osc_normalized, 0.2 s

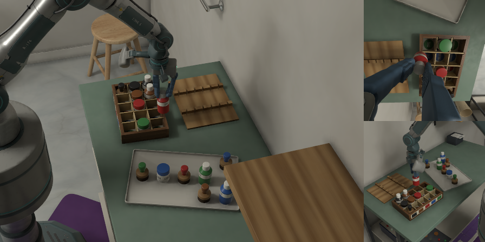R 602 -79 155, 0 -2 -100, -80 60 -1, 23. Base. Camera -156 -1238 1432, 42 56 -72, 82 -57 4

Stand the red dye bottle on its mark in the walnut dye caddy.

[-0.015, 0.237, -0.009, 0.000, 0.000, 0.000, 0.59, 0.000, 0.000, 0.000]
